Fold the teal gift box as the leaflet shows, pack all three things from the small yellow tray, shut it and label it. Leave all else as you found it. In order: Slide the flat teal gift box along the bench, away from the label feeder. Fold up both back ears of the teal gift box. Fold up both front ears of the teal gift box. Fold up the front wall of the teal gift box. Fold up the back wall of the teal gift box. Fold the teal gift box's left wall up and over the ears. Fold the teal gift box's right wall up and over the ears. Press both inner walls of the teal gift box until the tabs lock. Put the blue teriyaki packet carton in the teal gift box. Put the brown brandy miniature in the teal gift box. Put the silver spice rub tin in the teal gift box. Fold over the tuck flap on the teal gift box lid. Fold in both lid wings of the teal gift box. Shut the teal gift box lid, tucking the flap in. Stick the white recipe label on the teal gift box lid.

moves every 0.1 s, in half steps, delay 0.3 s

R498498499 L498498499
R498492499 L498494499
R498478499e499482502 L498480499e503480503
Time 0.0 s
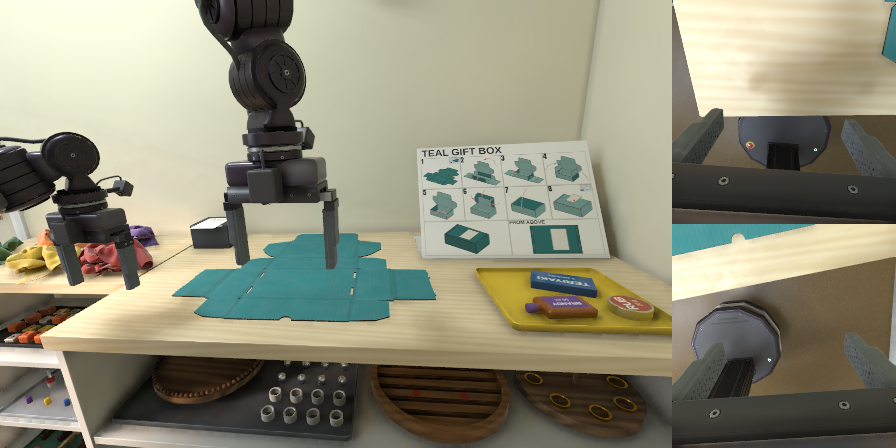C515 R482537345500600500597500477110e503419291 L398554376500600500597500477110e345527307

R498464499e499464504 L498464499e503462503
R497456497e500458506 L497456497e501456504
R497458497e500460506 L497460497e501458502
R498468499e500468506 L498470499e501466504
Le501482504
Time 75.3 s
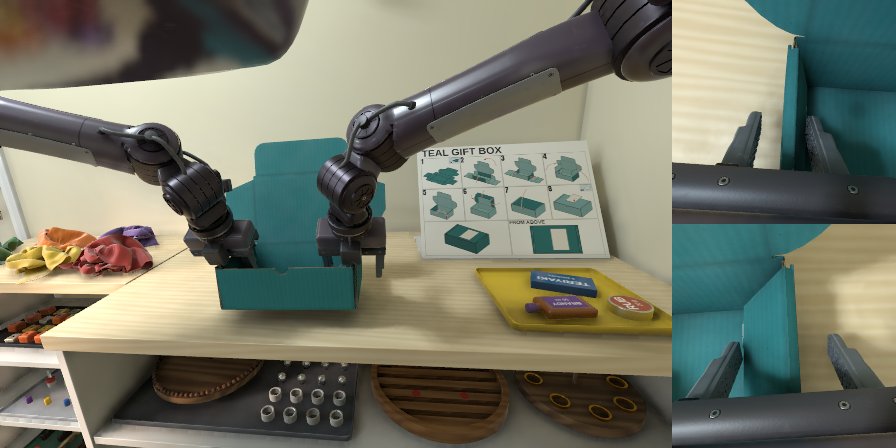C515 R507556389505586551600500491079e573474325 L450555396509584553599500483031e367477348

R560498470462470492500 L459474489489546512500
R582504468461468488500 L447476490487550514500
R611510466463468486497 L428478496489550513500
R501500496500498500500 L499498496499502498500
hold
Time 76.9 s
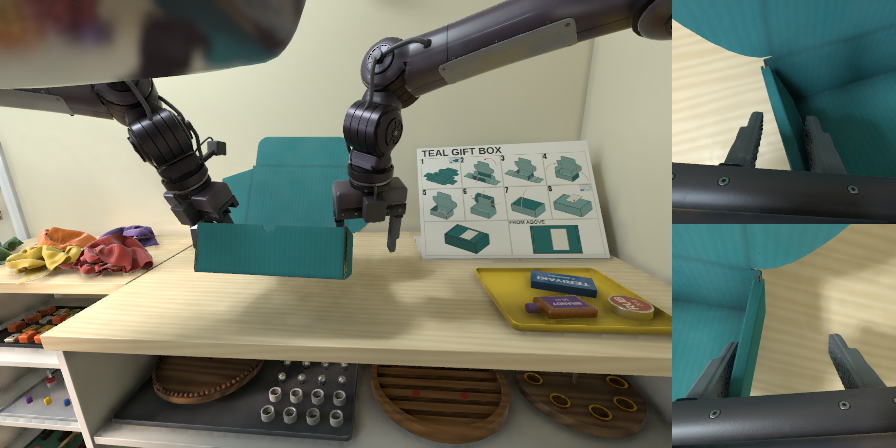C515 R511548383496595530599500514081e577467324 L448544392519589541588503453038e361470347

R507538502 L499544504
R507536502502500499497 L501542504
R508534500 L498540501
R508530500 L499534502e507506502
R507526502 L499530502e507504504
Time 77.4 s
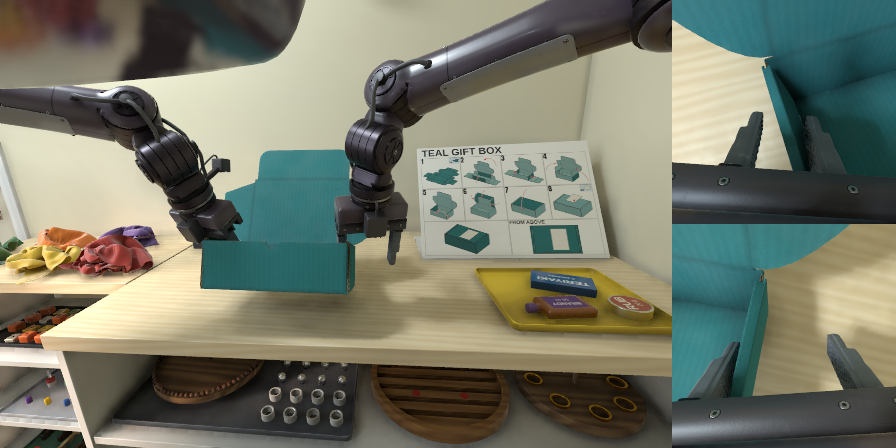C515 R511555384496595530599500513078e576470324 L449553393519589541588503453038e362473346

R507526502 L499526502
R508528500 L499528502
R507528502 L499528504
R507524502e493504506 L499528502
R506516498 L498518501
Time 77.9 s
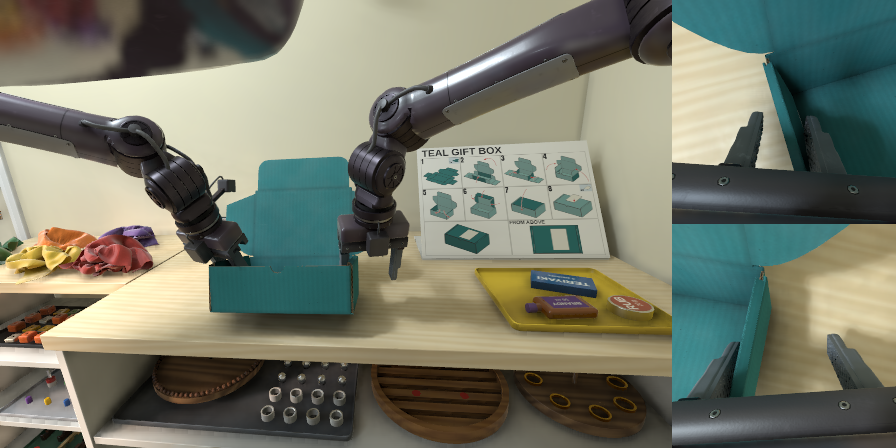C515 R512564385496595531599500513078e575474323 L449562393519589541588503453038e364477346

hold
hold
R496500499508508500500 L496502499504486499522
R488500501518518499500 L498502499507474496500
R482498501523522500500 L501502496509470493500
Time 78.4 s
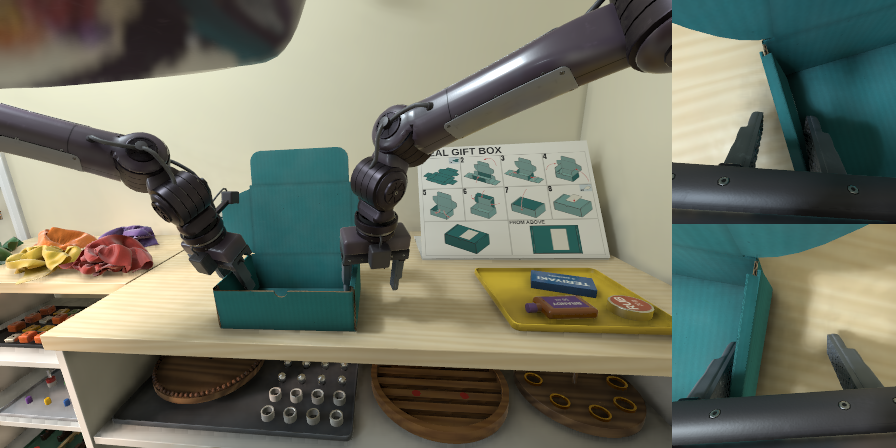C515 R513568386496595531599500513078e574474323 L450567394519589541588503453038e365478346

R480496502525522499500 L501500496509468493500
R481498499525520499500 L501500498507468496500
R484498501521518500500 L501500498507472496500e515514502
R490498501513512501500 L499500498505482496500
R496498499
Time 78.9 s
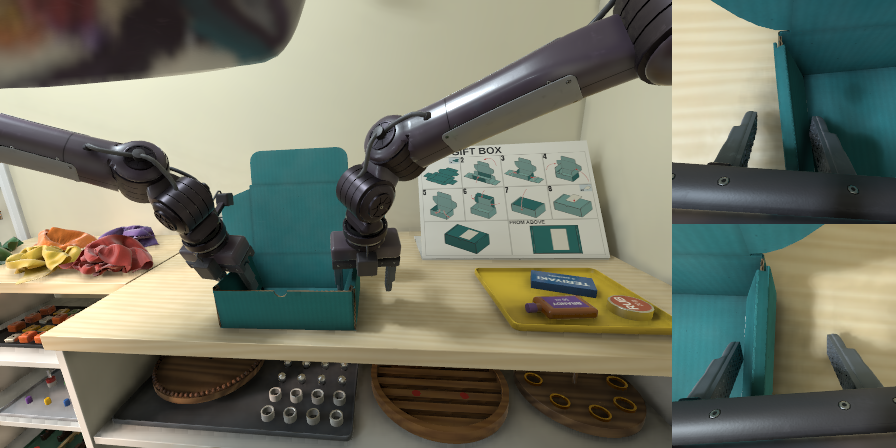C515 R509568386502589546600499498078e574478321 L450567394513586550596501473056e366482344

hold
hold
hold
hold
R501500496 L501500496
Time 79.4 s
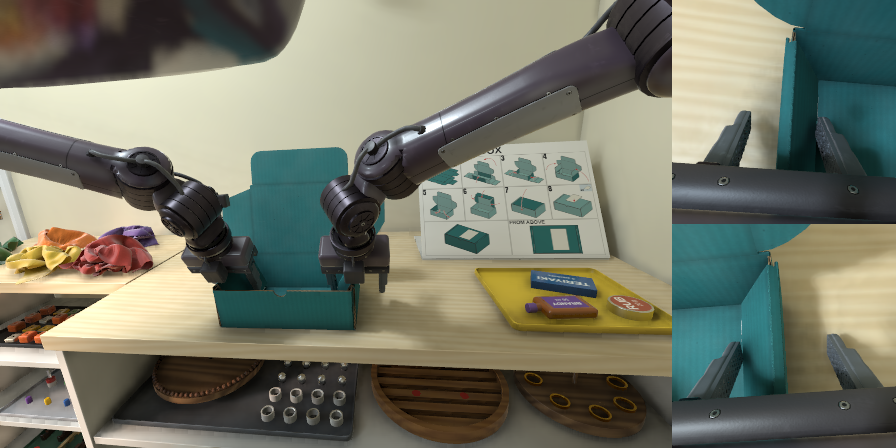C515 R507567387506584554599500489078e573479321 L450567394508584554599499487060e368483344

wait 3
R498500501500500500494 L500500500500500500494
R497502503500502500500 L501502502
R497502505 L499504504
R497502503 L499504504501498502500
R498500501501500498494 L501500502501498502494
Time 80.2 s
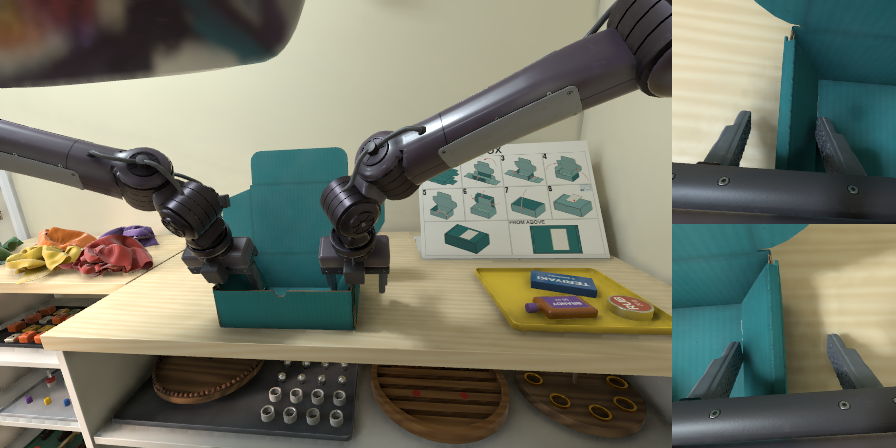C515 R507568387506584554599500488078e573480321 L450567394508584554599499487060e368484344

R500498500
R502496499500500500494 L498498499500500500494
L498496499
R503498497500500500494 L498496499501500502494
R501496498 L498496499
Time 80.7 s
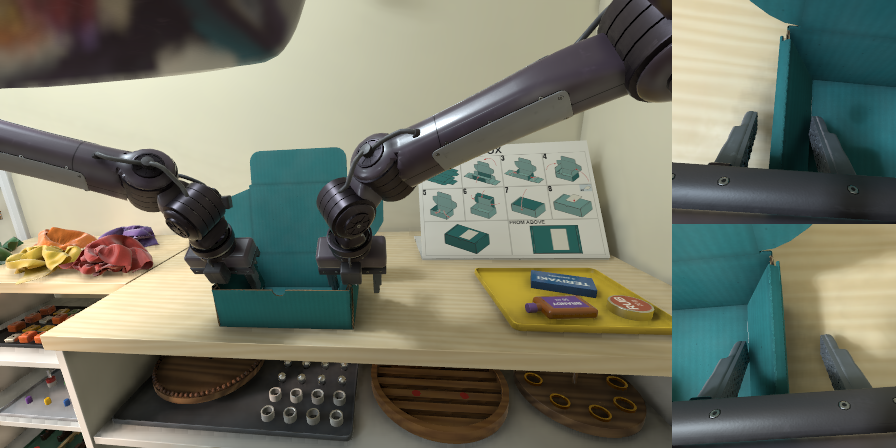C515 R506568388507584554599500488060e572480321 L451568395507584554599500488042e369484344

R503496497500502500494 L498496499500500500494
hold
R504496499499500498494 L493498498501500502494
R504496499 L493496498
R506498498501500498494 L494498500501498502494
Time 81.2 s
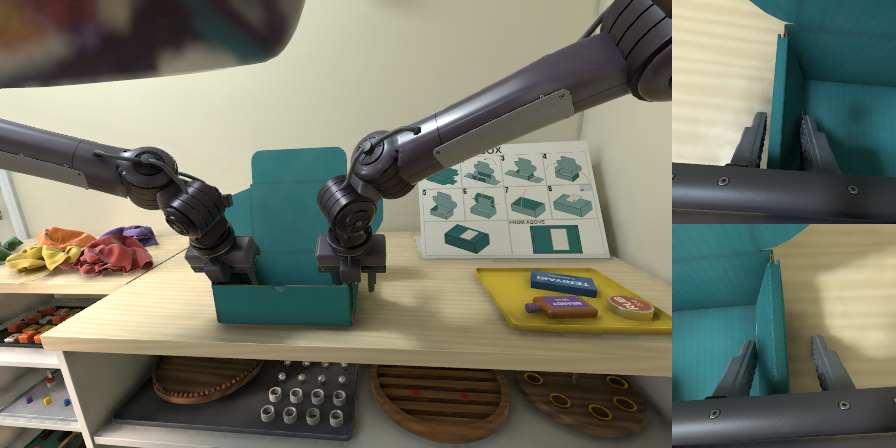C515 R506567388506584554599501488049e572480321 L451567395507584554599499487031e369484344

hold
R506498498499502498494 L494500500502500501494
R506498498
R506500498501500498494 L494500500501498502494
hold
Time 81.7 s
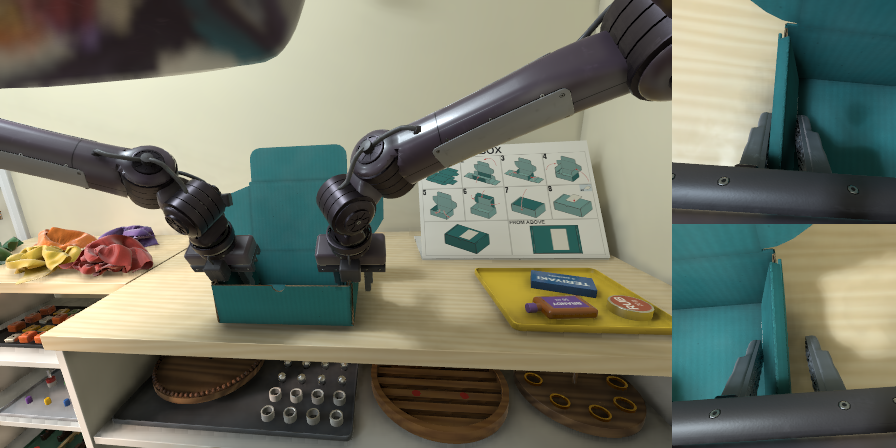C515 R506567388506584554599500488034e572480321 L451567394508584554599499487019e368484344

R506498498499502498494 L494498500501500502495
hold
R506498498502500499494 L494500500501500502496
Re499494504
R506500498499502498494 L496498499501500502497
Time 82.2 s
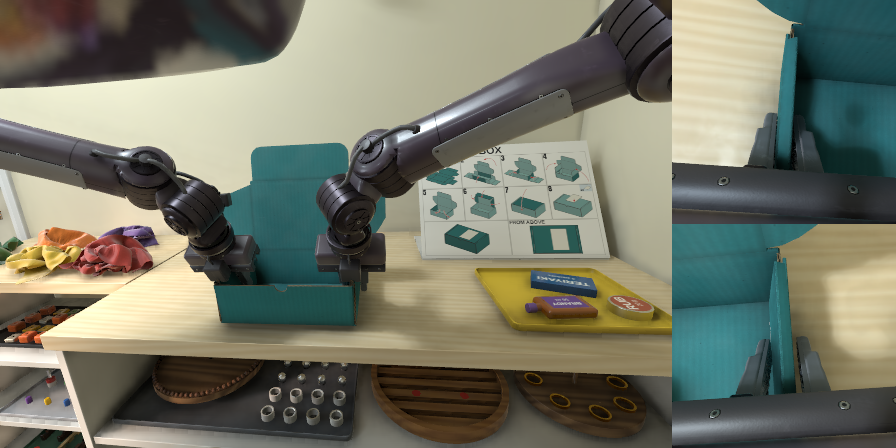C515 R506567388506584554599500488023e572480321 L451567394508584554599499487012e368484344

hold
R504500499501500498496
hold
R502498499500500500497
hold
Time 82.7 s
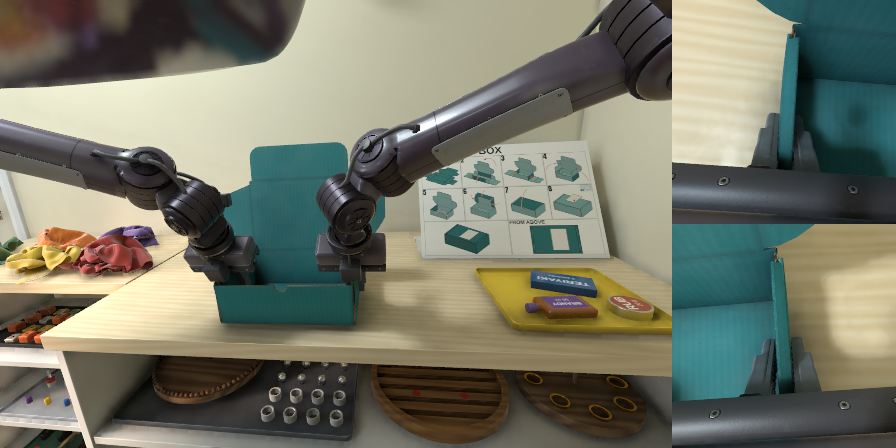C515 R506567388507584554599500488010e572480322 L450567395507584554599500487008e368484344

R501498498 L499498498500500500500
hold
R501498498502500499497
hold
hold
R501500498500500494500 L498502499499500504500
